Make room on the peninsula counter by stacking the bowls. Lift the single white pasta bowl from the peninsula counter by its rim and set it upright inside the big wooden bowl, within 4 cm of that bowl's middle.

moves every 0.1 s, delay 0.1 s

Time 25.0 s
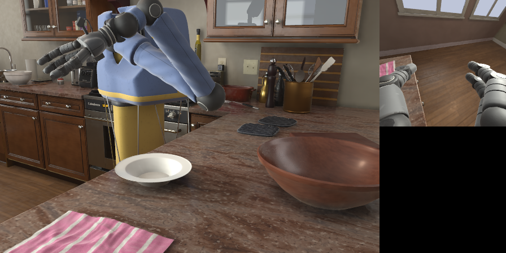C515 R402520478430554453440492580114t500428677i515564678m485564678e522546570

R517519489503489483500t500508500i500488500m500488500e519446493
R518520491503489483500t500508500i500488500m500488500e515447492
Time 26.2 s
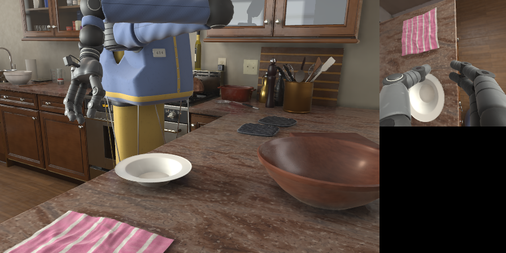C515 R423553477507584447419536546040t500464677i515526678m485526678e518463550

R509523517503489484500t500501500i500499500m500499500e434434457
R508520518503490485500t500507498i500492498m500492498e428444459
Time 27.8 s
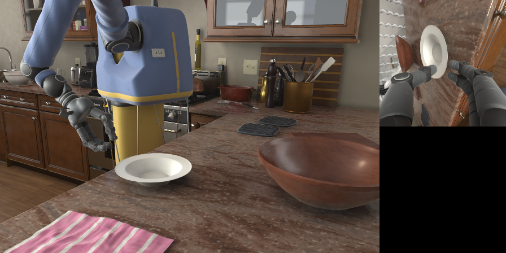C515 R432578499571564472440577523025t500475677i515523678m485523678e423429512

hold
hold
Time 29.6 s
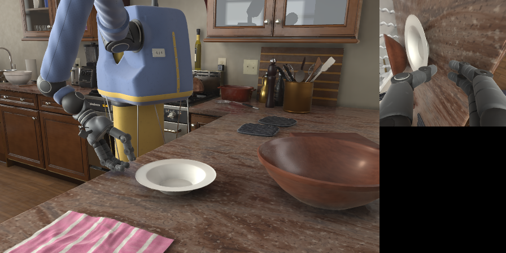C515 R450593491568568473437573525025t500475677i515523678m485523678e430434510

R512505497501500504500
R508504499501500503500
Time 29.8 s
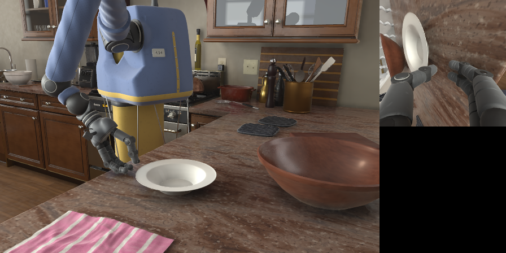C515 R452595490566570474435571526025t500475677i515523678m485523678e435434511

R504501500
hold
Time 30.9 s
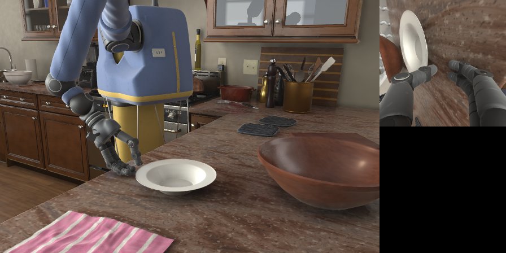C515 R453595490565571474434570526025t500475677i515523678m485523678e437433512

R500499502
R501497501
R503493500
R506490497499501498500
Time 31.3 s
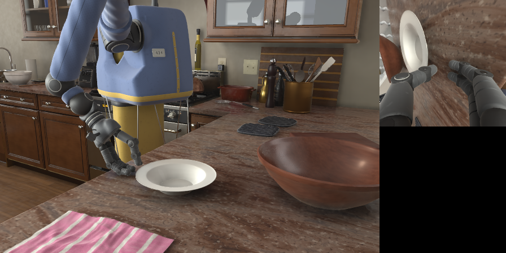C515 R454595490565571474434570526025t500475677i515523678m485523678e438432512

R510488493498501496500
R512490490498501496500e492500499
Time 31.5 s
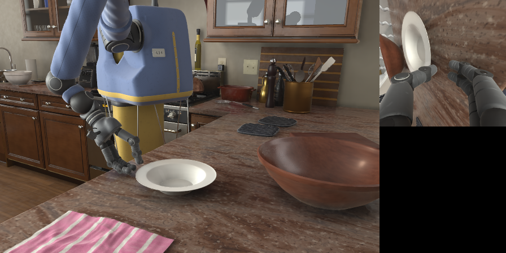C515 R455593488566570473435572526025t500475677i515523678m485523678e437432512

R513494488498502497500
R514498487499502498500
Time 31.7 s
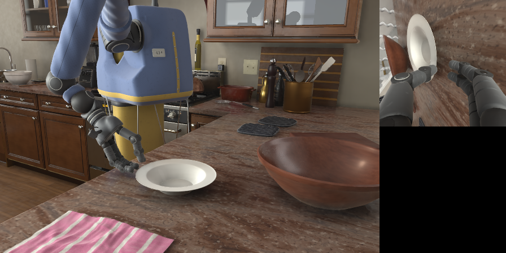C515 R458591486568567472438574526025t500475677i515523678m485523678e436431513

R515500488
R516502490500501500500e519508500
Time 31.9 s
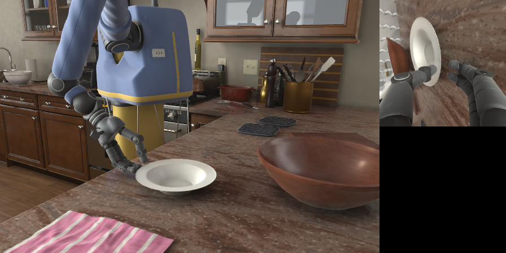C515 R461591483569566471439575526025t500475677i515523678m485523678e438432513

R515503492500501502500e535512503
R515504493501501503500e542513505
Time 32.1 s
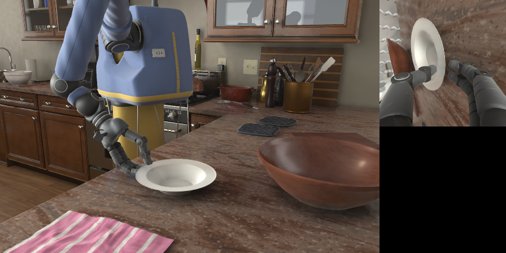C515 R465592480568567471439574527025t500475677i515523678m485523678e446433514

R516505494501500504500e542514507
R514505495501500504500e540514508
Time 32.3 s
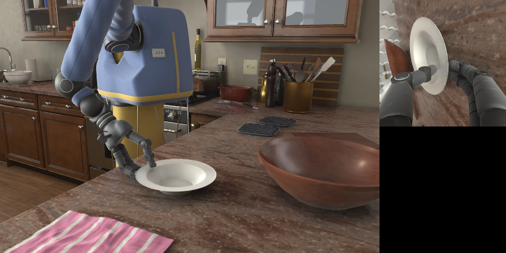C515 R468593478567569471437573528025t500475677i515523678m485523678e455435516

R510504497e535514507
R506502499500501502500e522513504
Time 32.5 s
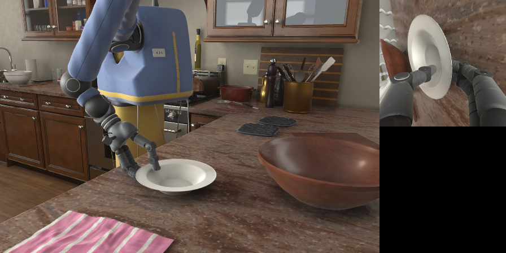C515 R471595477565571472435571528025t500475677i515523678m485523678e462437518

Re510507501
R500498501
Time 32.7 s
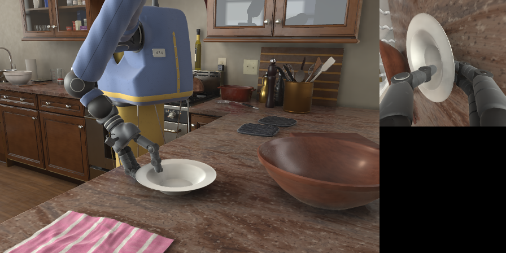C515 R472596477564572472434570529025t500475677i515523678m485523678e465438518

R500498501500500500500
hold
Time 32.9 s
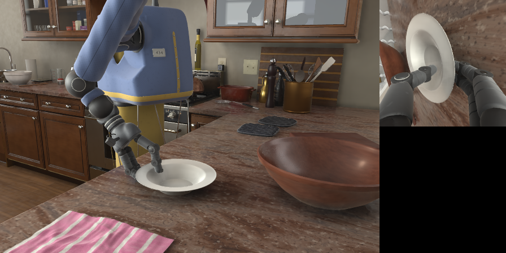C515 R471596477564572471434570529025t500475677i515523678m485523678e465438518

hold
Rt500505500i500495500m500495500
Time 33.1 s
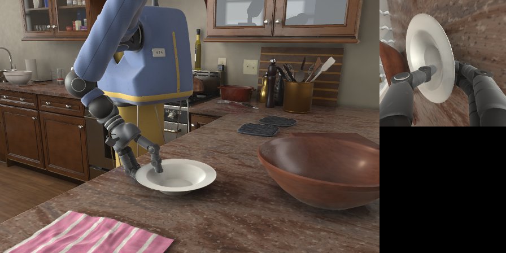C515 R472596477564572472434570529025t500475677i515523678m485523678e465438518

hold
Rt500505500i500495500m500495500
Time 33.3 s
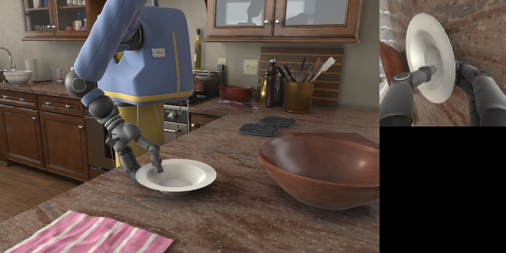C515 R472596477564572472434570529021t500478677i515521678m485521678e465438519

Rt500505500i500495500m500495500
Rt500505500i500495500m500495500
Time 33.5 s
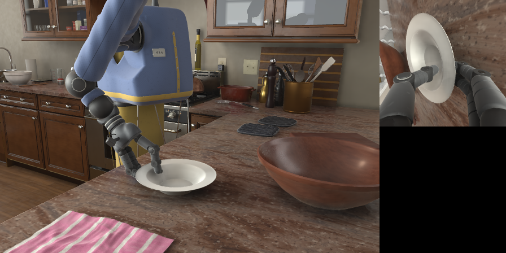C515 R472596477564572472434570529015t500480677i515518678m485518678e465438519

Rt500505500i500495500m500495500
Rt500505500i500495500m500495500
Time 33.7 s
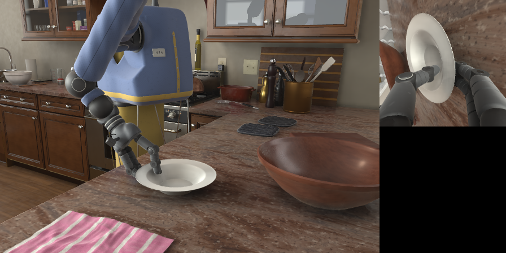C515 R472596477564572472434570529009t500484677i515515678m485515678e465438518

Rt500505500i500495500m500495500
Rt500505500i500495500m500495500
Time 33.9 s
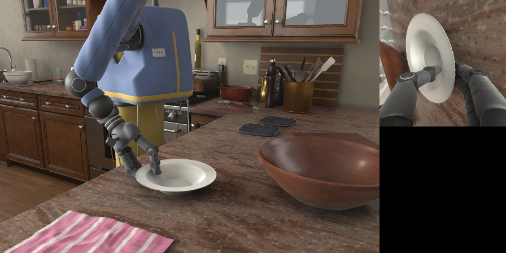C515 R472596477564572472434570529003t500487677i515512678m485513678e465438518

Rt500502500i500498500m500499500
Rt500510495i500492496m500492496
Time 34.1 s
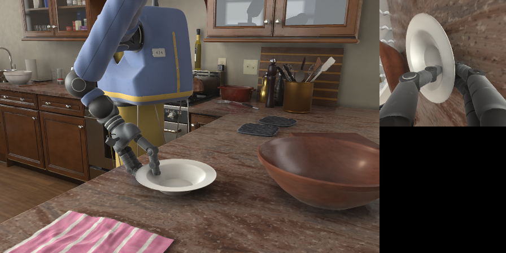C515 R472596477564572472434570529000t500488677i515511679m485511679e465438518

Rt500520489i500484492m500484492
Rt500527484i500479489m500478489
Rt500525485
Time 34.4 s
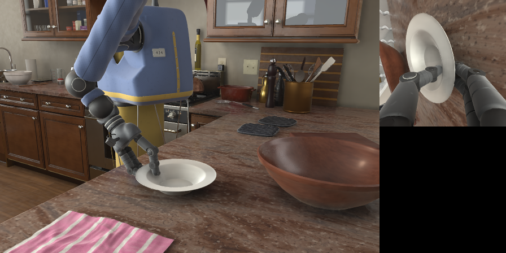C515 R472596477564572472434570529000t500490676i515510678m485510678e465438519

R499496502499500499500t500525486i500479490
R499494502498500496500
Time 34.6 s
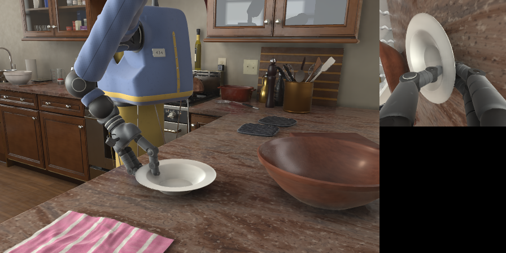C515 R472596477564571471435570529000t500491676i515510678m485510678e465438518

R499489502497500493500
R499483502495500489500
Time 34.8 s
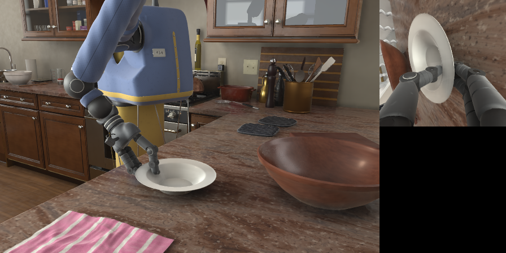C515 R472594477567568470438573527000t500490676i515510678m485510678e461438516

R499475502495500489500e453496486
R498469501496500491500e448482492
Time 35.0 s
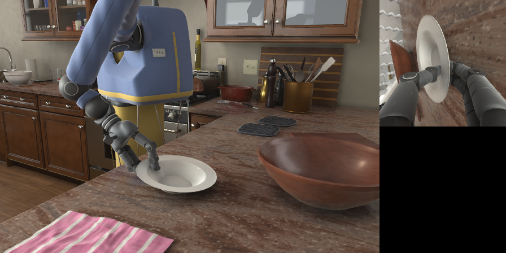C515 R471590477572562468444579525000t500489677i515510678m485510677e452437514

R500465502e462474502
R501464503498499497500t500528483i500479490e482477507
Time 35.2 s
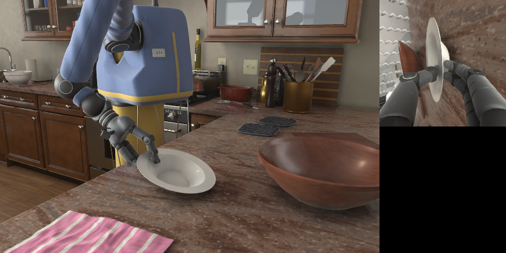C515 R471583477574559467446581524000t500488677i515510678m485510677e444430515

R501470503e493484507
R501480501499500498500
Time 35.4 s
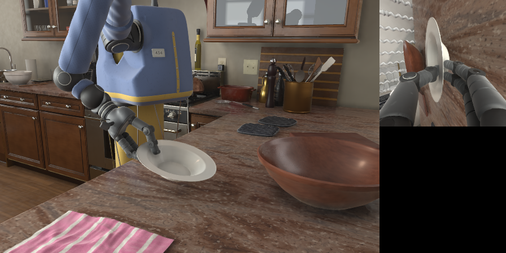C515 R471577477574558467446581523000t500489677i515510678m485510677e444425518

R500489500
hold
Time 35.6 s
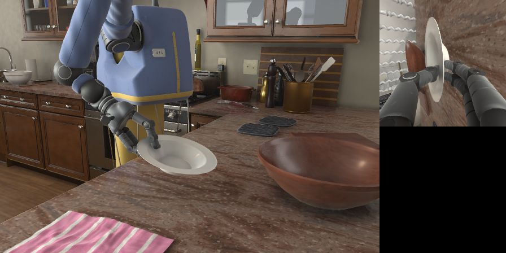C515 R472575477574558467446581523000t500488677i515510678m485510677e444423519

hold
R500496502
